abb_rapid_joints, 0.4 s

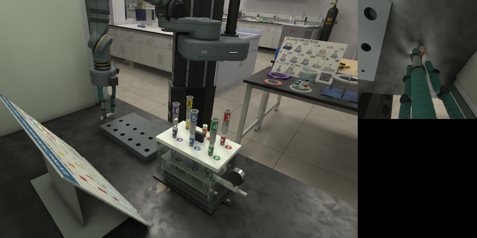R joints 100 -38 59 116 -49 9 -31, 159 -447 40, -8 -4 -100, 25 -97 2, 34. Torso joints 866. Camera 1062 -300 485, -86 17 -48, 17 98 5
MoveAbsJ [100.1,-38.5,58.6,116.5,-49.4,8.6,-30.9], vmax, fine, tool0;
g_MoveTo 34.1;
Set_torso [865.8];

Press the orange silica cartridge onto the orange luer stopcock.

MoveAbsJ [101.3,-39.7,63.0,112.9,-50.3,8.1,-29.5], vmax, fine, tool0;
